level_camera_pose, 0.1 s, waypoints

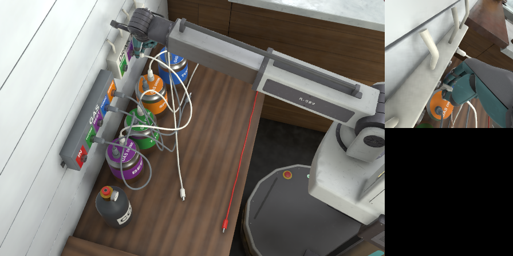R -187 1089 925, -26 95 -19, 26 26 93, 12, tips 14 33 122, 24 58 122, 6 60 123, -8 28 65, -17 31 56. Base. Camera 2155, 0 87 49, 100 0 0
R453772481474595481526526593012t500500500i500500500m500500500r500500500l500500500 B500500500

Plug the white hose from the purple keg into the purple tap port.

R452772481474595481526526593000t505522491i498489497m499490495r500500498l501500501
